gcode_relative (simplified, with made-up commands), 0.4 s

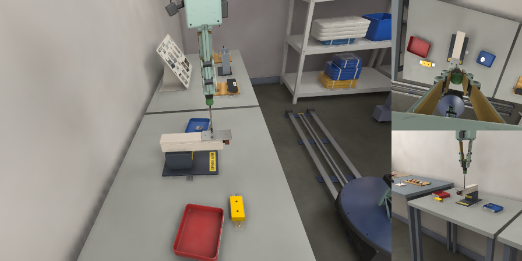R 908 114 308, 0 0 -100, 9 -100 0, 30. Camera 882 706 570, 11 -80 -58, -99 -6 -11

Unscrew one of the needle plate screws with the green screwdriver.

G91 G1 X-0.7 Y0.4 Z0.5 A0.0 B-0.1 C-34.6 S21.7
